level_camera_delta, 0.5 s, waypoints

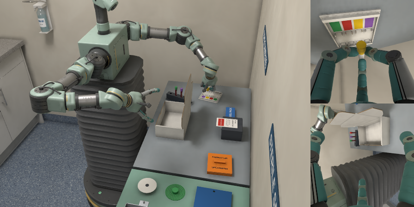R -71 851 1200, 52 57 63, -61 77 -19, 142, tips 0 -82 147, 71 41 147, -71 41 147. L 302 1103 1718, 7 86 50, -100 8 -1, 17, tips 0 12 145, 12 -9 143, -20 -12 146. Base. Camera 1191, -2 58 82, 100 4 0

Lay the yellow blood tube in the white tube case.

R500500500t500500500i500500500 L499518501501501498485t500494497i495506497m500500500 B500500500
